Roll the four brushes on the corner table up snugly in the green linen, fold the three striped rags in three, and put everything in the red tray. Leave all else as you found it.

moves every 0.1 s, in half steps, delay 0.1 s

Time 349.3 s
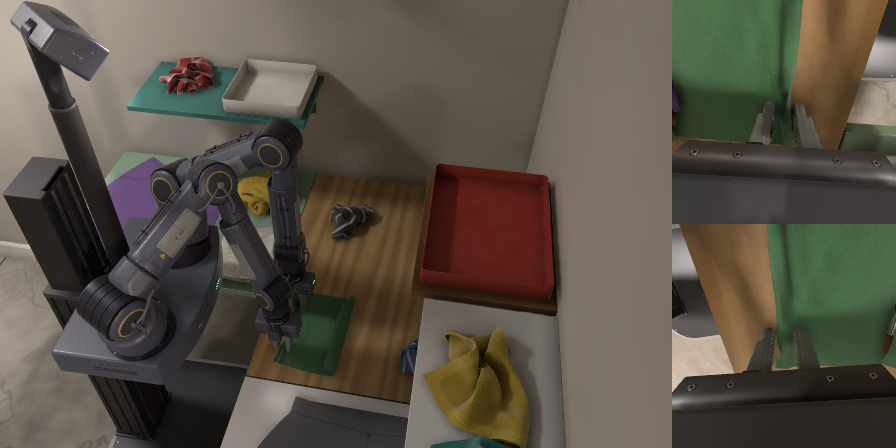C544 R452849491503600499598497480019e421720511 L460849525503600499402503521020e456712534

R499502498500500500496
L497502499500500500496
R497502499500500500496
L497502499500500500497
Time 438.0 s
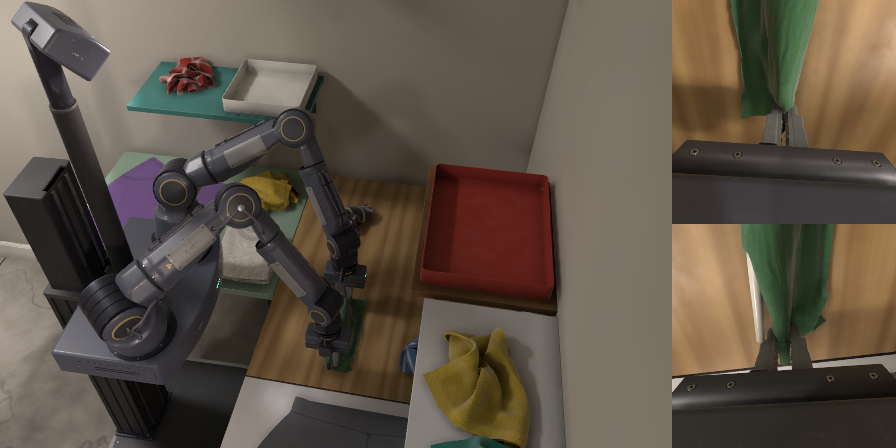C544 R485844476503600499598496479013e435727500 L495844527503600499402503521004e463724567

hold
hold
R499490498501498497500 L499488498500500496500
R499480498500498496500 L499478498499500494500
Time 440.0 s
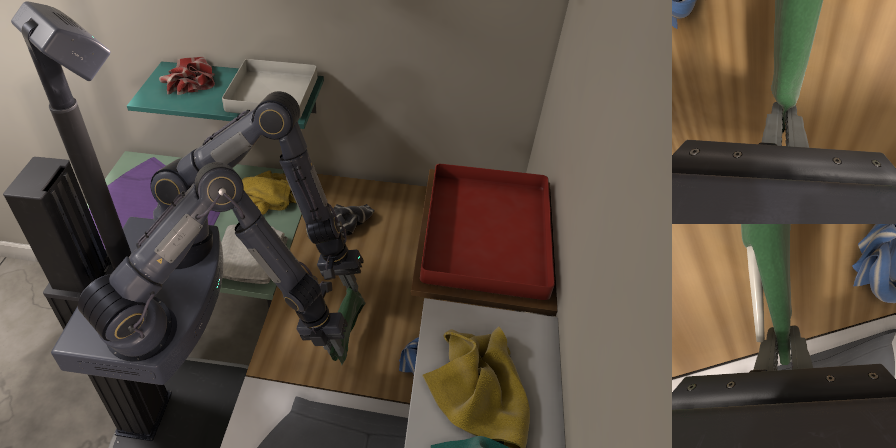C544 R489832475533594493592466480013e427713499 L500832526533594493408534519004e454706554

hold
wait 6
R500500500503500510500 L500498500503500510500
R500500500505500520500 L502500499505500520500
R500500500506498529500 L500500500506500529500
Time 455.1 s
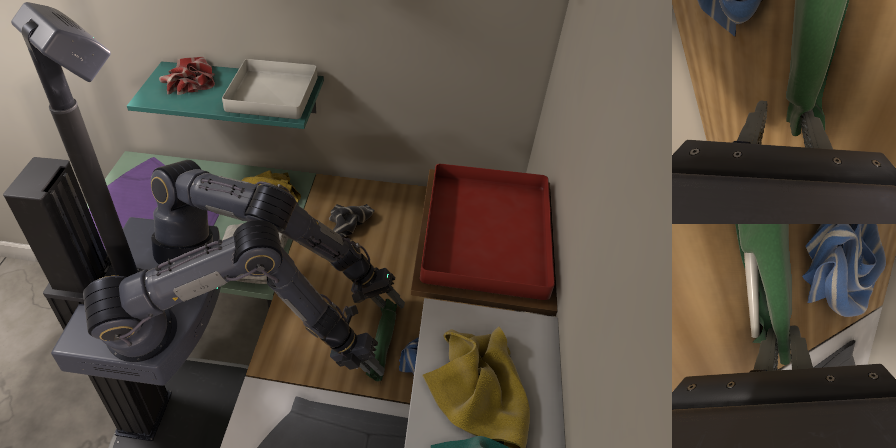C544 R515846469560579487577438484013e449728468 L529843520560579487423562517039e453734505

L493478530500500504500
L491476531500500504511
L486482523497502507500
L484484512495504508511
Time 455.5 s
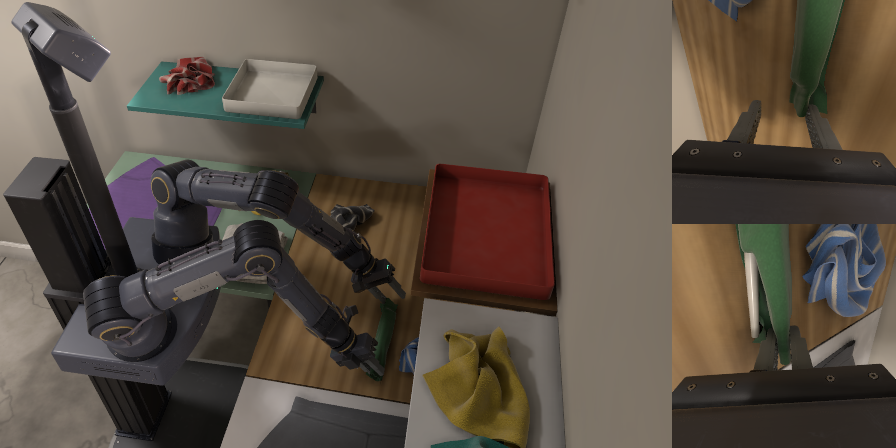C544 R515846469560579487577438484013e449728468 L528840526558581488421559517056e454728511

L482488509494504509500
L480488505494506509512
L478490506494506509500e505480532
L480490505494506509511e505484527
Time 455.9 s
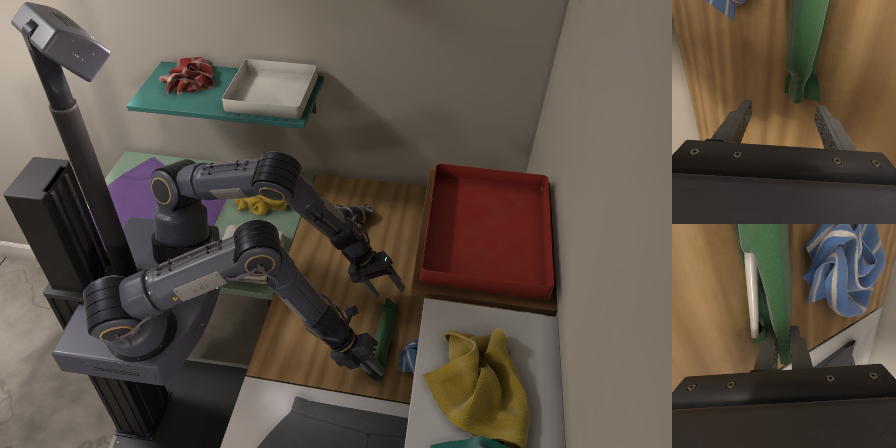C544 R515846469560579487577438484013e449728468 L524837528552583483418555517079e456722519

L481492504494504509500e507486531
L484492505495504508500e506486534
Le504494519
L496498500498502501500
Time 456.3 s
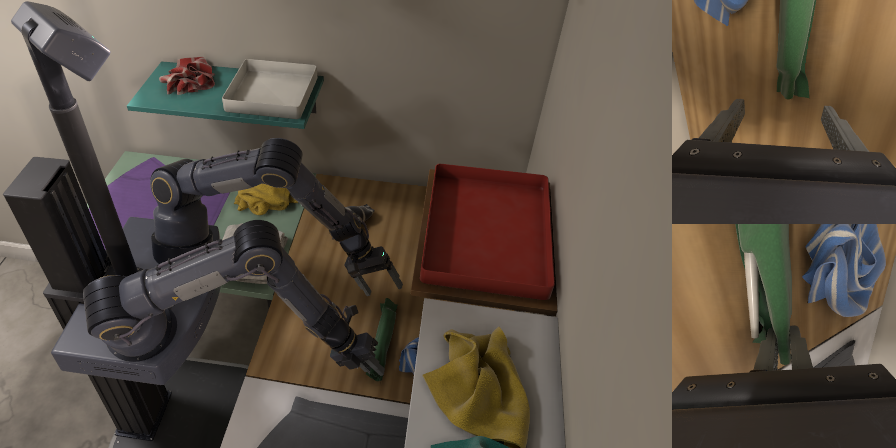C544 R515846469560579487577438484013e449728468 L521835529546586477416551518090e457718526

hold
L497498499
L498498497
L491500477500500504500
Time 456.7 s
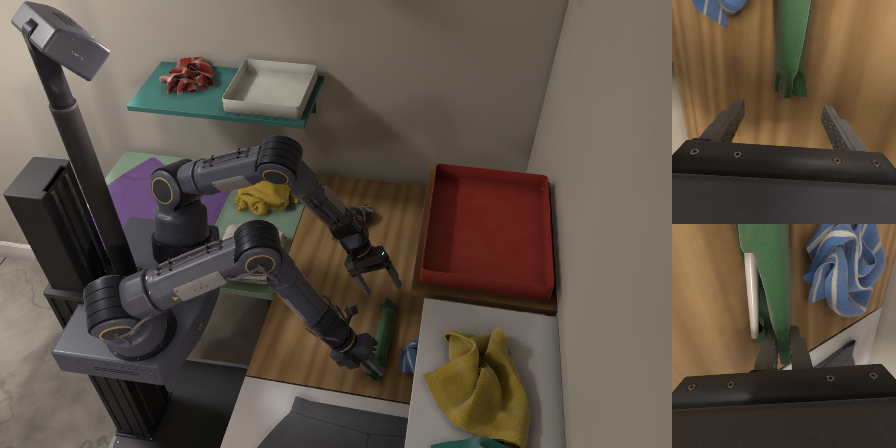C544 R515846469560579487577438484013e449728468 L521835529546586476415550518090e457718526

L484502454498502508500
L480500444497502511500
L478500445499502510500
L480502444499502510500
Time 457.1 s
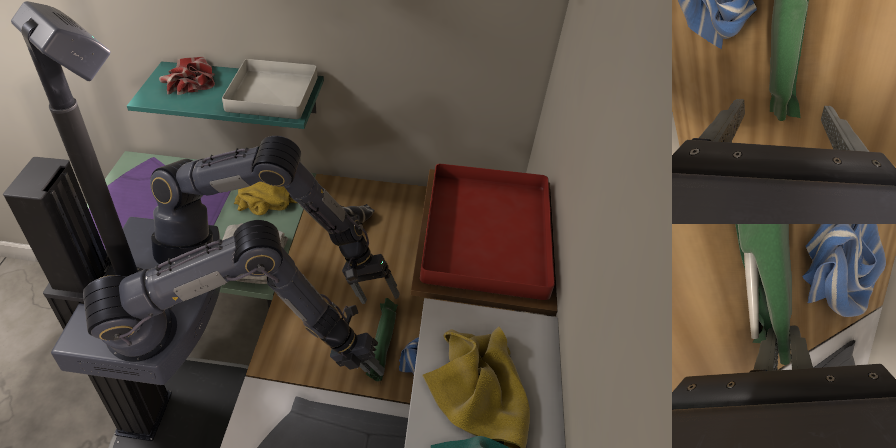C544 R515846469560579487577438484013e449728468 L518836520540588474413545518090e456717524

L479502442496502509500
L479502442496502509500e484510458
L481502449499502510500e483512457
L488500468e490510471
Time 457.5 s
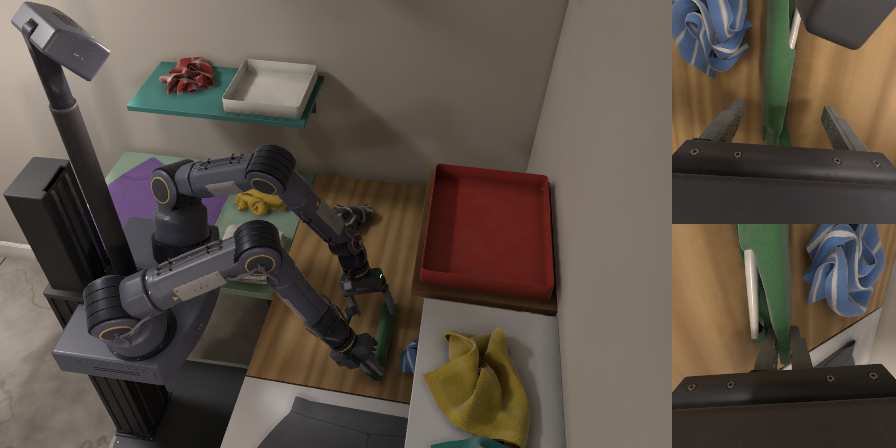C544 R515846469560579487577438484013e449728468 L514837508533590472410539519090e453717518

L497498490
hold
hold
hold
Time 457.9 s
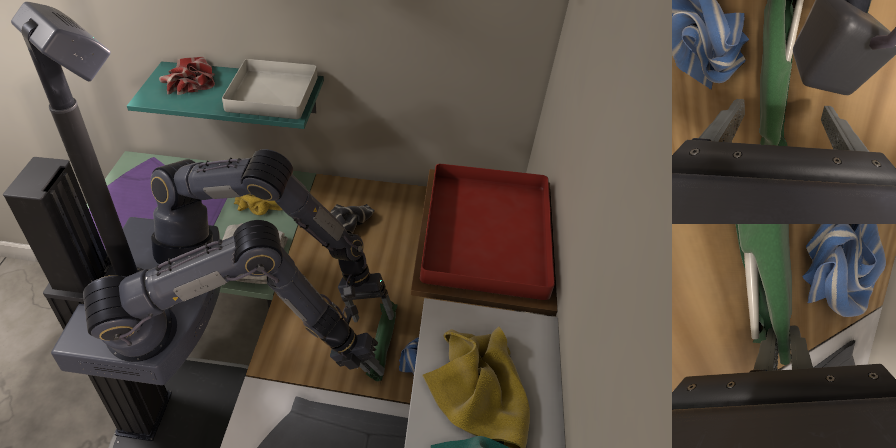C544 R515846469560579487577438484013e449728468 L513837505532591473409537519090e451718514

L495496491491502505485
L493496481483506510470
L492496475479508515500
L491494473479508515460
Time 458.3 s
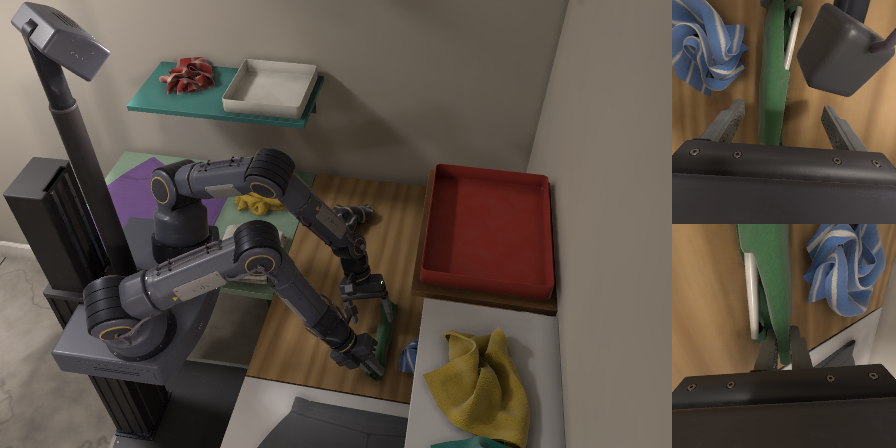C544 R515846469560579487577438484013e449728468 L512836502526590465408534519089e453718516

L490494471481506514462
L490494468479508512461
L490496468479508512500
L491498470481506511487
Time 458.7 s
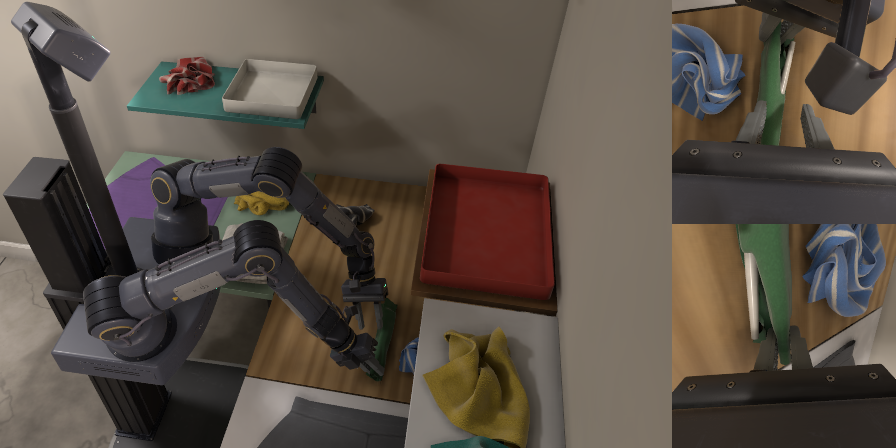C544 R515846469560579487577438484013e449728468 L511835496514585450406527520033e456721520

L492500472485504509500
L494504471487504506500
L494510471489504502500
L495514473491502501495
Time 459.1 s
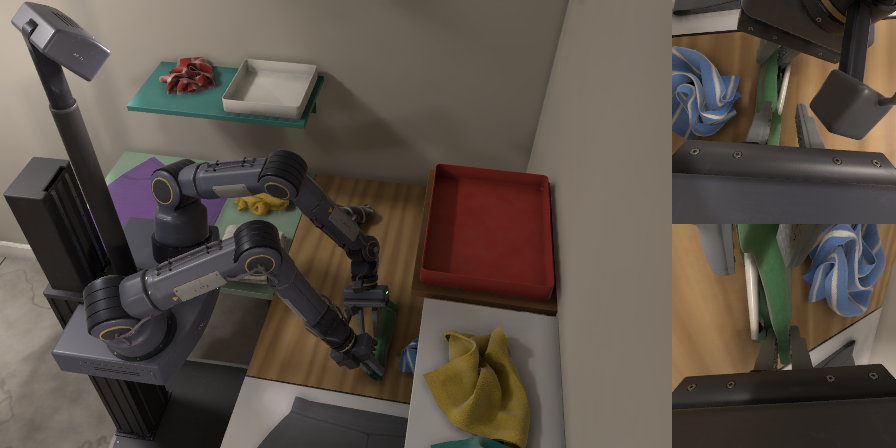C544 R515846469560579487577438484013e449728468 L510836490508580441405524520027e459725522

L496516474491502501500
L499518475491502501500
L497516476492502502500
L498512480492502502500
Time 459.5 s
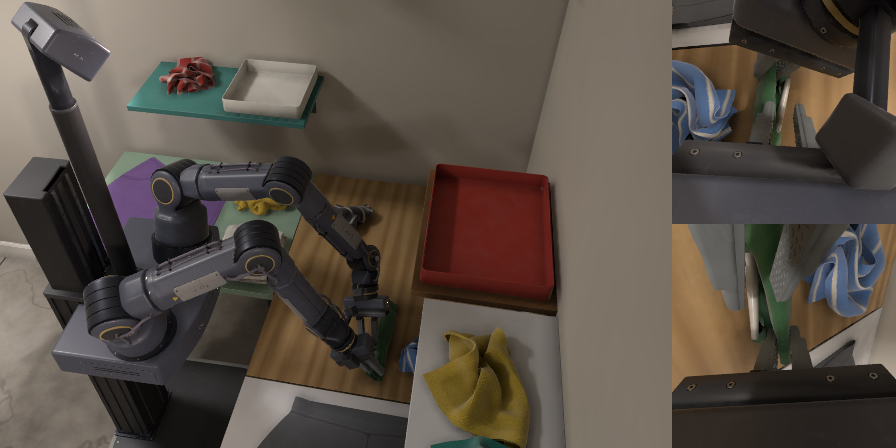C544 R515846469560579487577438484013e449728468 L509840484506576436405524520022e461730523

L497506488
L497506495497500499497
L498504497500500500500
hold
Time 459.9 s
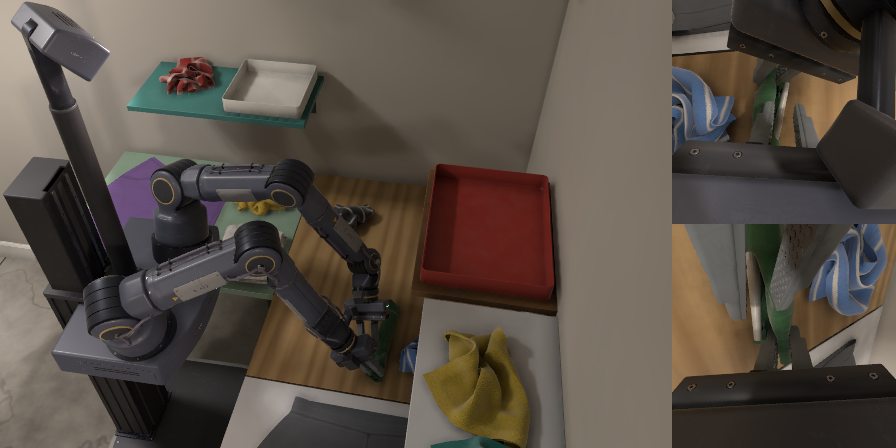C544 R515846469560579486577438483013e450728468 L509841482505574433405525520022e462732523

hold
L497504499
hold
hold
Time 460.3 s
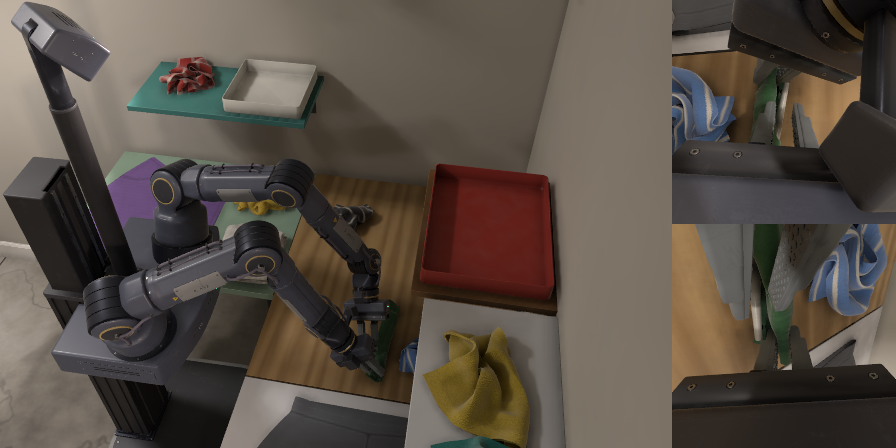C544 R515846469560579487577438484013e450728468 L509841482505574433405525520019e462732523

L493500500500500496500
L489498502498500489497
L489496502499500487500
L490494503498500485500
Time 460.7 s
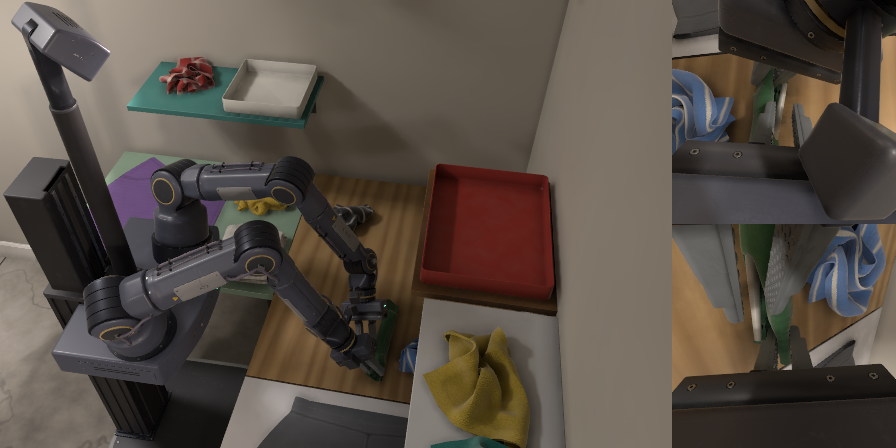C544 R515846469560579487577438484013e449728468 L508841482509573432407530520019e462731524

L491498501497500483500
L493502500496500481500
L493506497496500481500
L495508496497500483500
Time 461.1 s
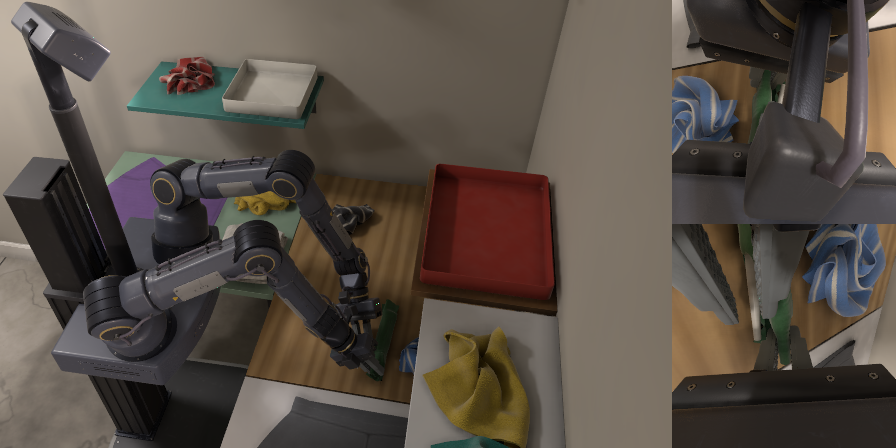C544 R515846469560579487577438484013e449728468 L507841482518570431411541519016e463729528

L497508495
L499508494
L499508491499500498500
L501508490
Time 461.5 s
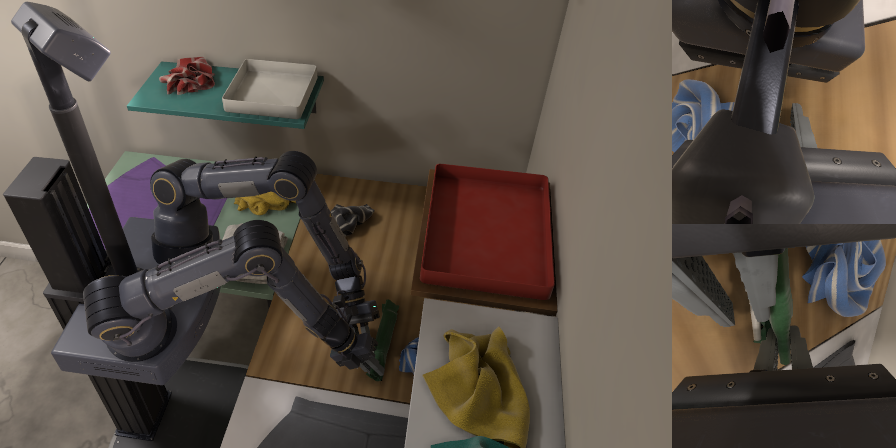C544 R515846469560579487577438484013e449728468 L507843481522568430413547518016e463731529

L503508489
L503506489
L503506489
L502504492
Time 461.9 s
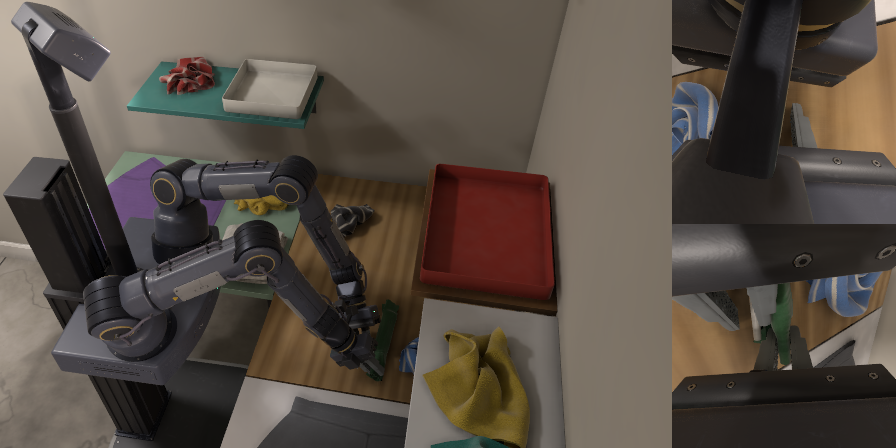C544 R515846469560579487577438484013e449728468 L508845479522568430414547518016e464733527

L501502495
L500502496
hold
hold
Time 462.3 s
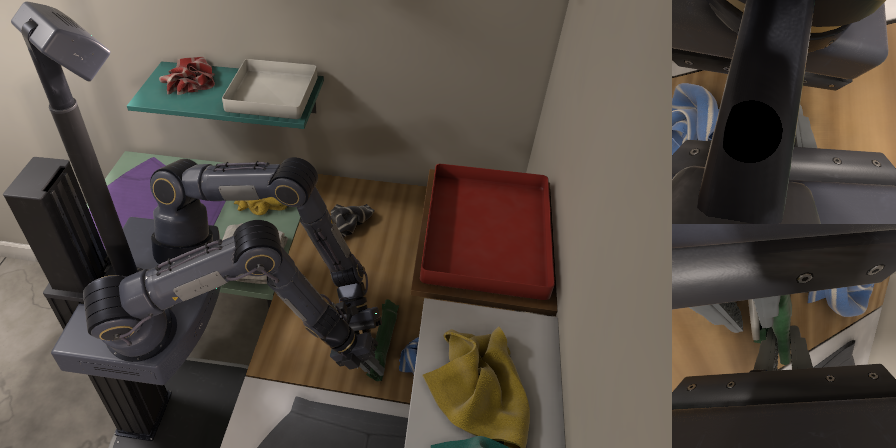C544 R515846469560579487577438484013e449728468 L508846478522568430414547518015e464734527

hold
L499500498500500500496
hold
hold
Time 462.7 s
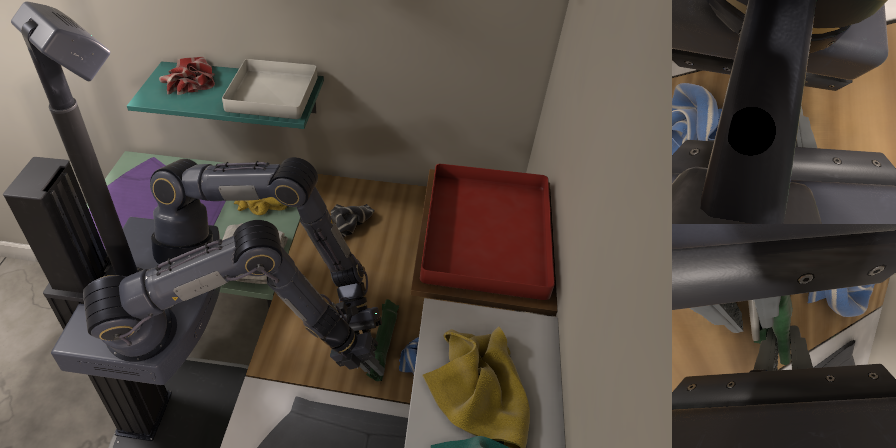C544 R515846469560579487577438484013e449728468 L508846478522568430414547518016e464734527

L497500499500500500497
hold
L498502501500500500497
L498502501
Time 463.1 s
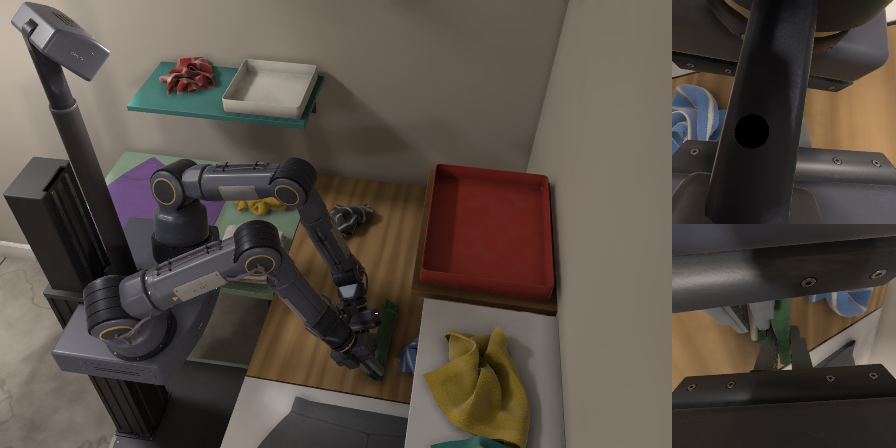C544 R515846469560579487577438484013e449728468 L508845477522567429414547518002e464734527

hold
hold
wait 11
L499504505
L501504509
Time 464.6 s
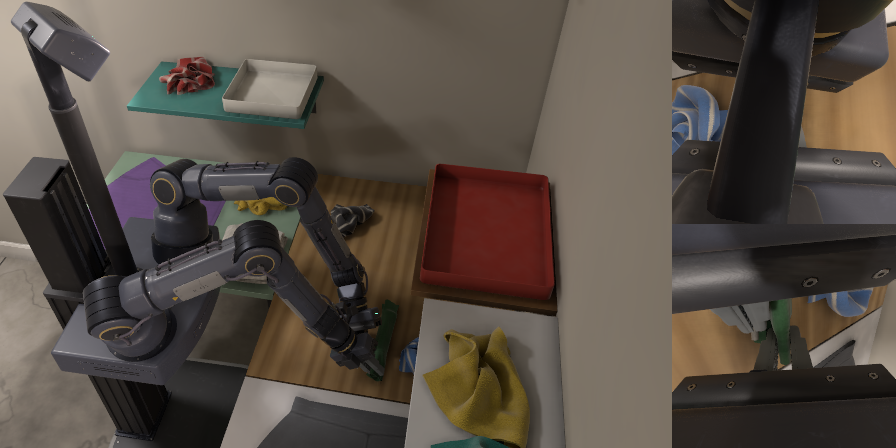C544 R515846469560579487577438484013e449728468 L508845477522567429414548518001e464734527

L502504511
L503502512
L502502511
L502502511
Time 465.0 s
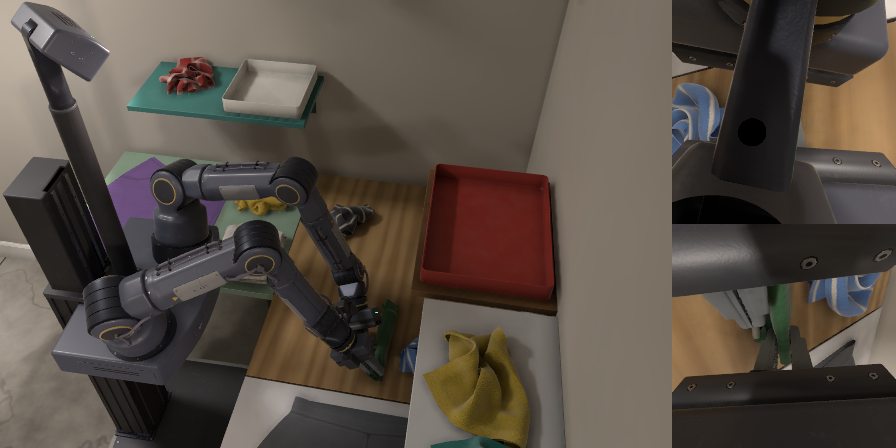C544 R515846469560579487577438484013e449728468 L509845479522567429414547518000e464734528

L501498509
L501498509
L501498509
L501498509
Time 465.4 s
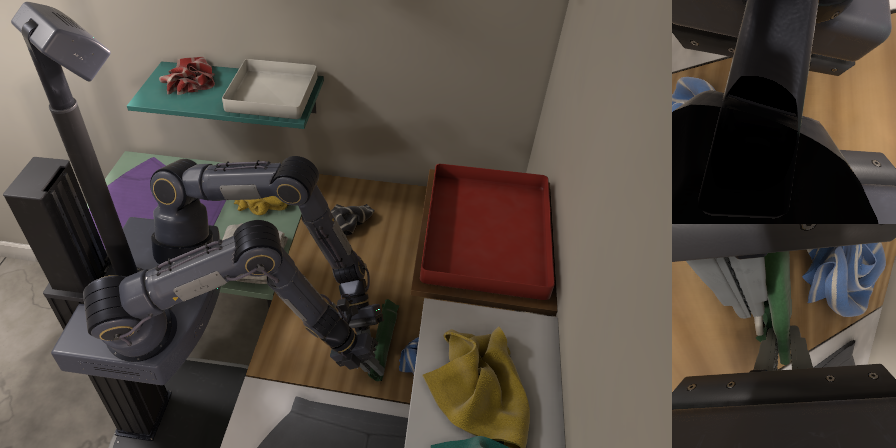C544 R515846469560579487577438484013e449728468 L509846481522567430414547518000e465734529

L501498509
L500498507
L501498506
L502500508
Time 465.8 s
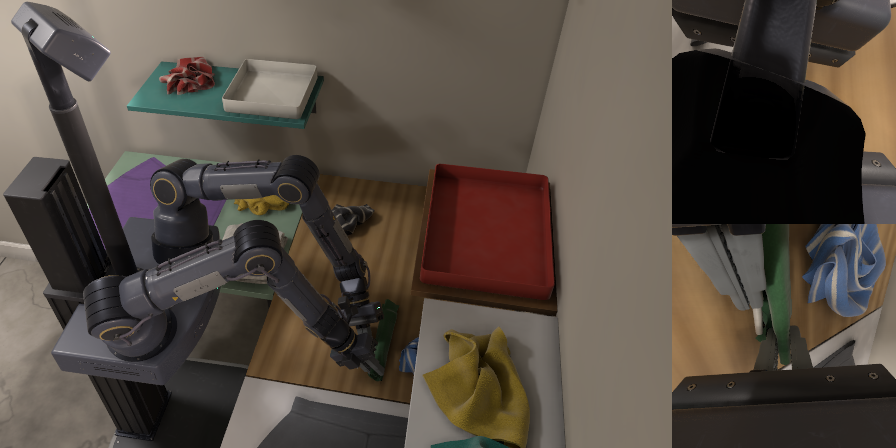C544 R515846469560579487577438484013e449728468 L510846483522567430414547518000e465734530

L501500509
L501498509
L501498509
L502498508
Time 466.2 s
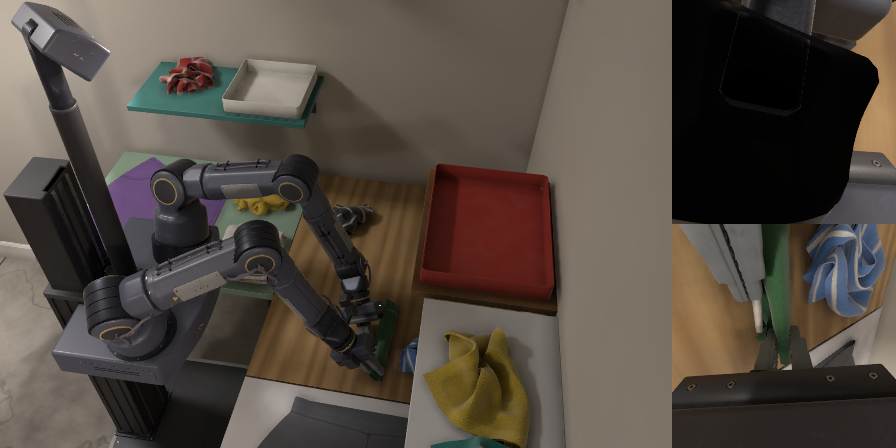C544 R515846469560579487577438484013e449728468 L510846484522567430414547518000e465735530

L500498507
L500498507
hold
hold
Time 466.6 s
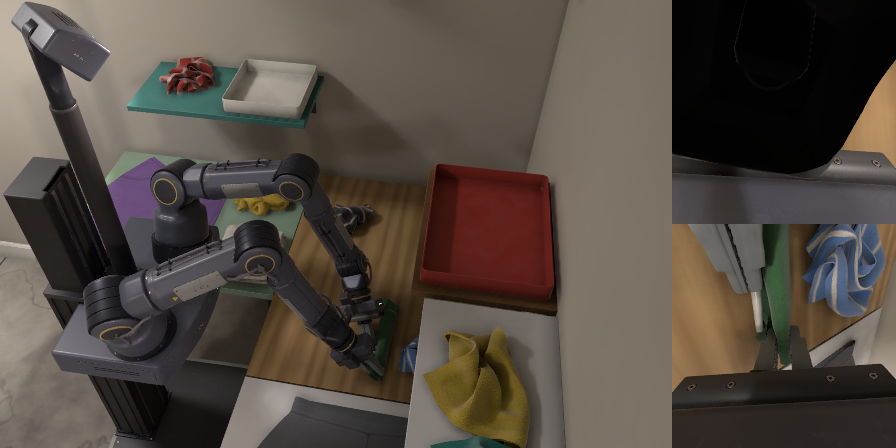C544 R515846469560579487577438484013e449728468 L511846486522568430414547518000e465734531

hold
hold
L495494503500500500506
L491490508500500500508
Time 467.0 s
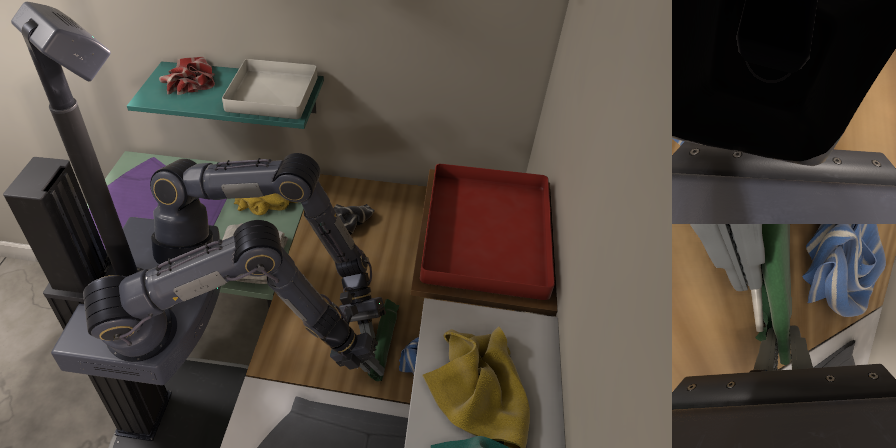C544 R515846469560579487577438484013e449728468 L511846486522567430414547518000e465734531

L487488510
L489488509501500502507
L491488508505498504500
L494486506510498505507
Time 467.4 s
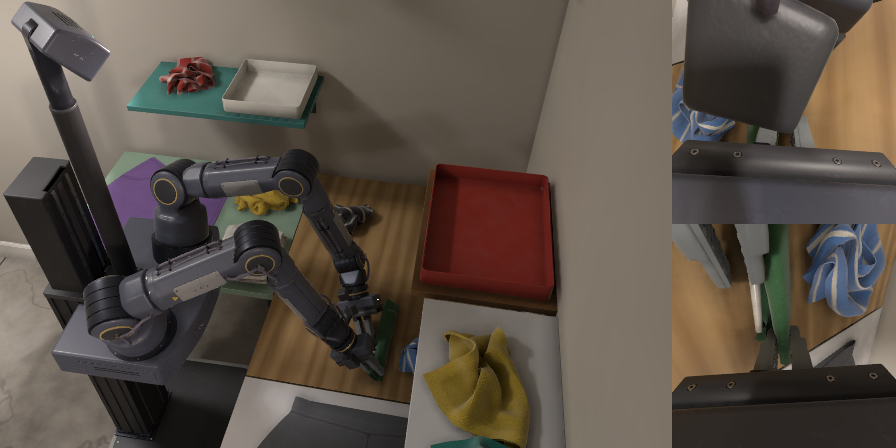C544 R515846469560579487577438484013e449728468 L509844488522568430413547518013e465732532

L494486506514496508500
L494486506515496510507
L496484505513496511500
L497486507512494509507
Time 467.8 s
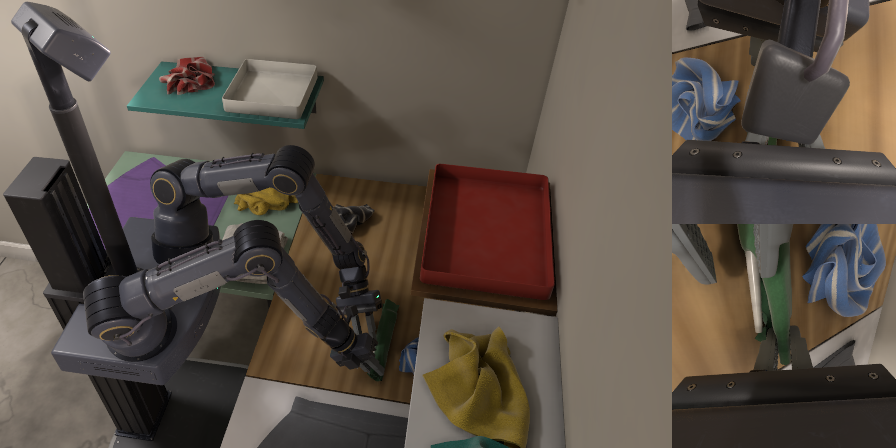C544 R515846469560579487577438484013e449728468 L508841490519575436410540520027e462727529

L496488505512494509500
L498490504512496509500
L498492501508498505500
L498496501
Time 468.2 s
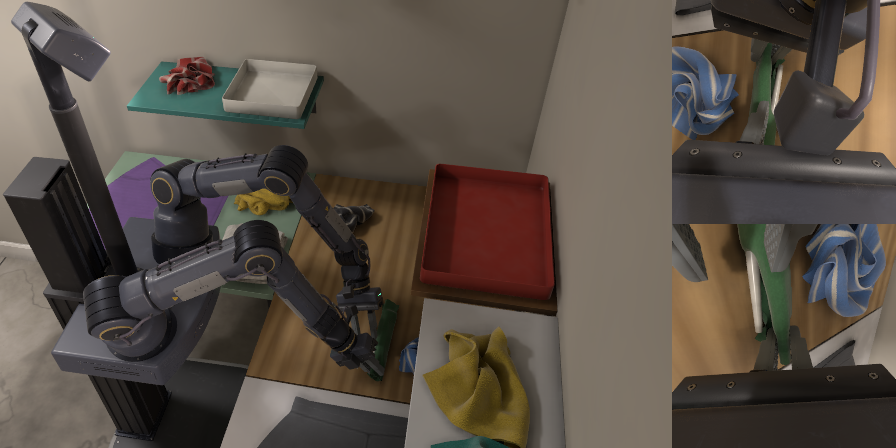C544 R515846469560579487577438484013e449728468 L508839491516581444407532520034e459723523

hold
hold
R498492501 L499498494494502494494
R498484501 L498498489488504491487
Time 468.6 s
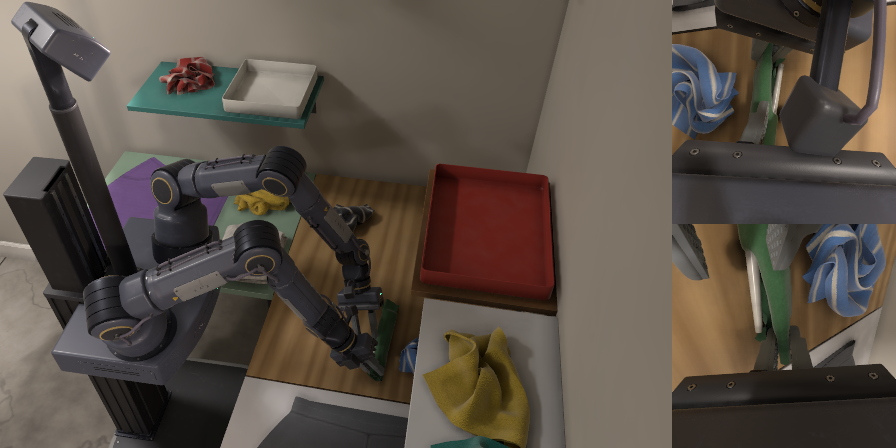C544 R515846469560579487577438484013e449728468 L508838491516582445407531520034e458723523

R497482499 L499498487484506489500
R497486499 L498498485484506489488
R499492498 L498500485488504491500
L497502483491502494500
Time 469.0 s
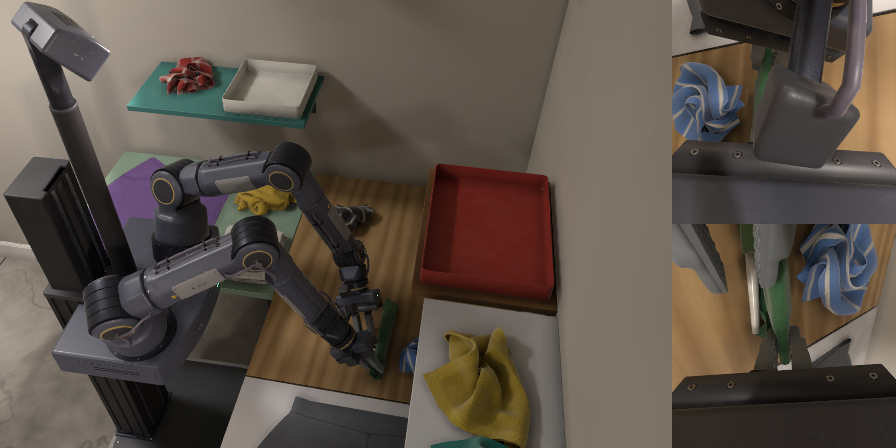C544 R515843469560579487577438484013e448725468 L508838488520574436411541519020e461724528

L497504483492502495500
L498506485494502494497
L498506485494504494500
L497506488492504495500
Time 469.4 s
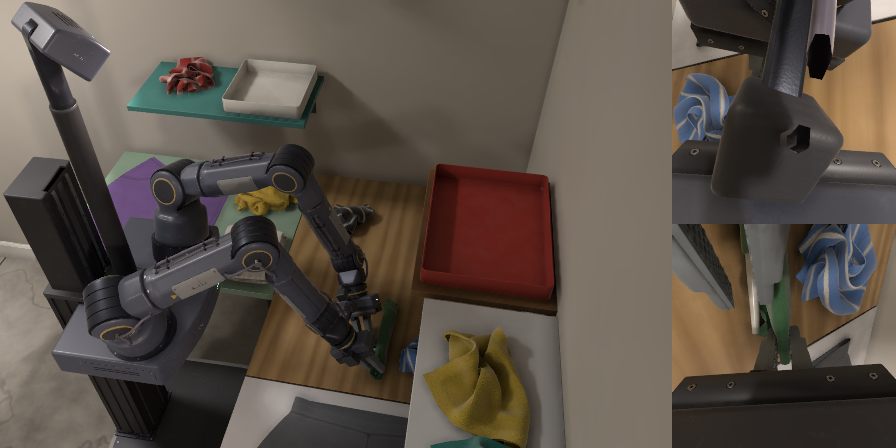C544 R515843469560579487577438484013e448725468 L508840484522570432413545519017e462727530

L498504492
hold
hold
hold
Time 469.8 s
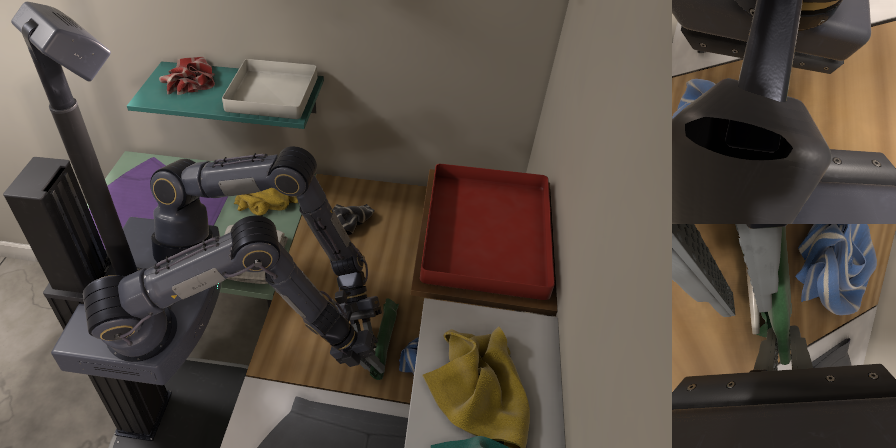C544 R515843469560579487577438484013e448725468 L508840483522568430414547518017e464729531

R498496501 L499500498500500496500
R498492501 L500502496499500491500
R497490499 L501504495497500488500
R497492499 L503504493497500488500
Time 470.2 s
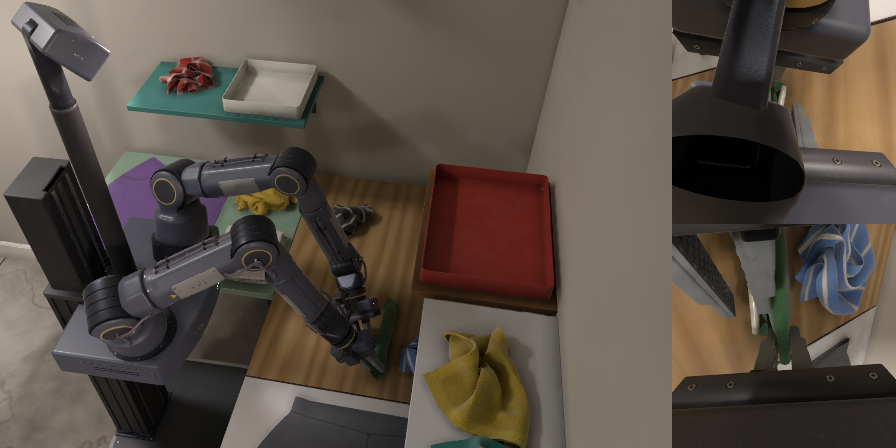C544 R515842469560579487577438484013e448725469 L508841482524566429416551518017e464729531

L502504492
L501504490
L501506490
L503508489
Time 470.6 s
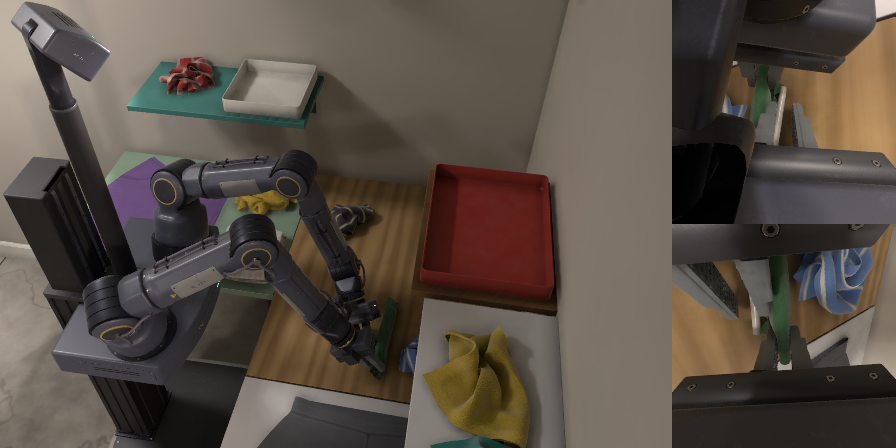C544 R515841469560579487577438484013e448724469 L509842480527564428418554518017e464731531

L503508489
L501508490
L502506492
L502504492
